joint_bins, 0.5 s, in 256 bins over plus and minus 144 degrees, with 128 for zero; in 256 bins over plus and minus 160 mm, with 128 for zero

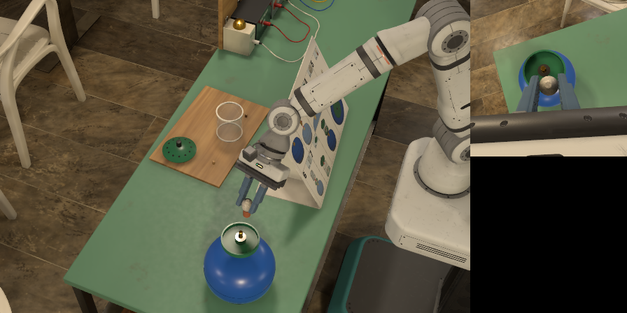R joints -36 18 107 39 33 111, 486 404 282, 15 54 -83, 97 -26 1, 25. Torso joints 493. Base. Camera 227 1174 1414, 23 -60 -76, -93 -37 1

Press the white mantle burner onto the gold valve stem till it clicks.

125 131 125 126 127 132 0 128 128 128 128
